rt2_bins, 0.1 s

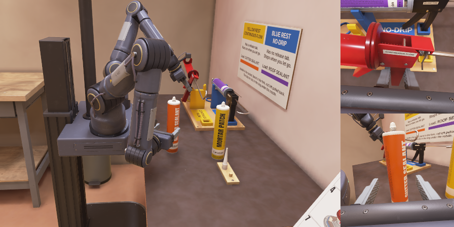R 293 -253 120, 50 87 0, 87 -50 0, 76. L 440 127 177, 59 7 -80, -2 -99 -10, 24. Base. Camera 182 -1223 559, 11 93 -36, 99 -11 4

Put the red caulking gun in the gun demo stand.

0 128 128 128 128 128 128 80 138 115 131 124 116 127 254 128 128 128
